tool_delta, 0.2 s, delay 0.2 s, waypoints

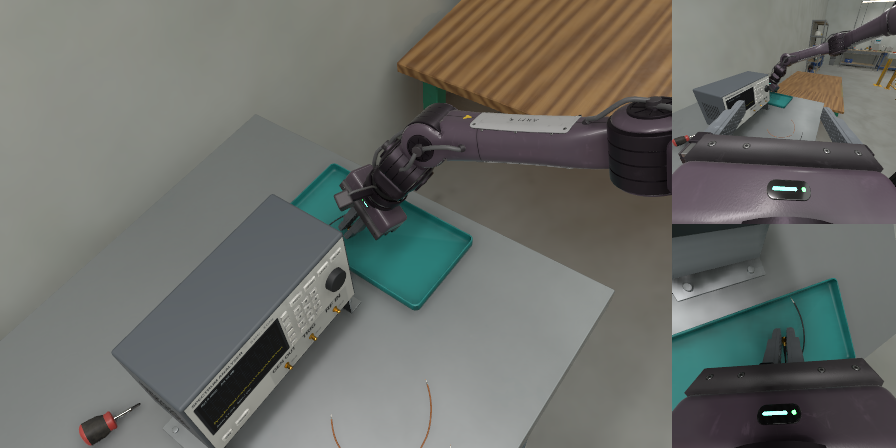R -93 872 666, -51 85 12, -49 -41 77, 7. L -138 607 35, 28 7 96, 96 5 -28, 110. Base. Camera 906, -10 78 61, 99 13 0

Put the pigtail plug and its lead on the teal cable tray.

R497496508500500500493 L500500500 B500500500
